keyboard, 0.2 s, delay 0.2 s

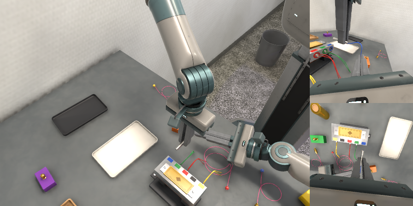R 93 664 397, 0 100 0, -73 0 69, 8. L 151 715 455, -85 24 47, 38 -34 86, 0. Base. Camera 797, 0 77 63, 100 0 0

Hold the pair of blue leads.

R> a3 f8 s2 x8 L> d1 f8 w1 i1 q2 l3
